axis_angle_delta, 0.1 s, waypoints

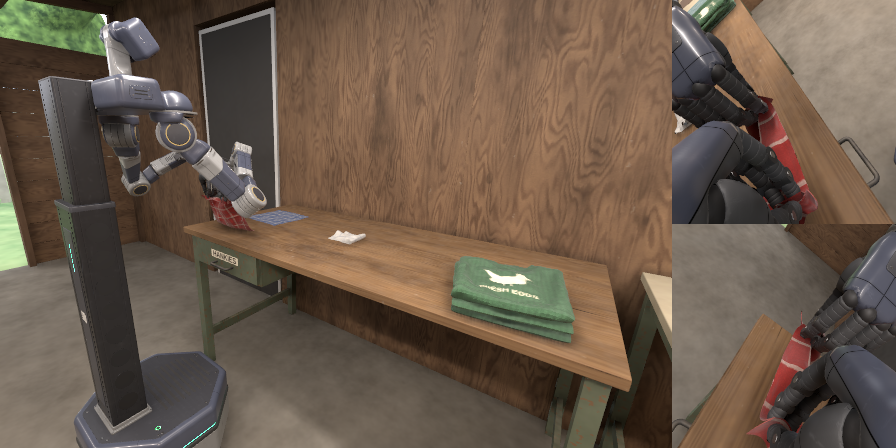R 389 33 975, -2 0 -100, 0 100 0, 0, tips 16 43 122, 21 56 125, 4 55 125, -12 52 122, -27 54 109. L 390 171 975, -2 0 -100, 0 100 0, 0, tips 16 -42 123, 21 -57 125, 4 -57 124, -12 -53 121, -27 -55 109. Base. Camera -404 -1193 1243, 77 59 -26, 61 -79 2

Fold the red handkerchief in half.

right position: 0.0 0.0 5.5; rotation: -0.01 -0.91 -0.41 1.3; thumb: 0.1 0.5 -0.2; index: 0.0 -0.3 -0.1; middle: 0.0 -0.1 0.0; ring: 0.0 0.0 0.0; little: -0.1 0.1 0.0
left position: 0.0 0.1 5.6; rotation: -0.26 -0.74 0.63 1.4; gripper: 0.1; thumb: 0.0 -0.5 -0.2; index: 0.0 0.4 -0.1; middle: 0.0 0.1 0.0; ring: 0.0 0.0 0.0; little: 0.0 0.0 0.0
base: 0.0 0.0 0.0
